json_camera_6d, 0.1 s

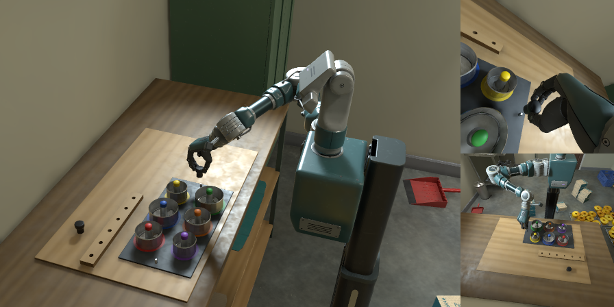R -105 49 1723, -5 82 58, -86 -32 39, 20, tips 15 27 124, 24 63 125, 6 63 125, -10 42 56, -22 42 51. Base. Camera 1135, 4 -82 -58
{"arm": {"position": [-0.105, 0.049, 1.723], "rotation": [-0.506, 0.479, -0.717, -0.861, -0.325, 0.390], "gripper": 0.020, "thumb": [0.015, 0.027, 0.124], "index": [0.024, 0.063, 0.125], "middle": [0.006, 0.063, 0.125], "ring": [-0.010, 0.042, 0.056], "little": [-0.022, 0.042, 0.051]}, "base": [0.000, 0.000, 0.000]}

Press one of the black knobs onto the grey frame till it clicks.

{"arm": {"position": [-0.100, 0.068, 1.735], "rotation": [-0.505, 0.481, -0.717, -0.862, -0.319, 0.393], "gripper": 0.006, "thumb": [0.017, 0.049, 0.117], "index": [0.022, 0.051, 0.121], "middle": [0.006, 0.052, 0.120], "ring": [-0.010, 0.043, 0.055], "little": [-0.021, 0.042, 0.050]}, "base": [0.000, 0.000, 0.000]}
